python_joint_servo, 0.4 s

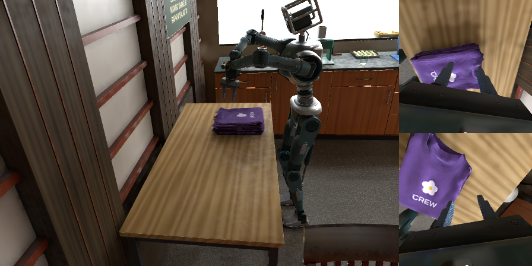R joints 109 41 -112 109 -88 74 -152, 459 -166 1073, 14 -2 -99, 62 -78 11, 55. L joints 112 25 -118 97 101 -66 130, 490 93 1071, 14 -1 -99, 88 -45 13, 55. Torso joints 501. Base. Camera 542 1981 1811, 7 -88 -46, -100 -4 -7
right.servo_j([1.894, 0.709, -1.962, 1.908, -1.539, 1.289, -2.646])
right.gripper.move(0.055)
left.servo_j([1.950, 0.433, -2.063, 1.700, 1.761, -1.155, 2.277])
left.gripper.move(0.055)
torso.move(0.501)
base.move(0.000, 0.000, 0.000)

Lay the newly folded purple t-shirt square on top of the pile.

right.servo_j([1.934, 0.805, -1.972, 2.011, -1.534, 1.316, -2.558])
right.gripper.move(0.093)
left.servo_j([2.006, 0.533, -2.095, 1.809, 1.764, -1.152, 2.204])
left.gripper.move(0.095)
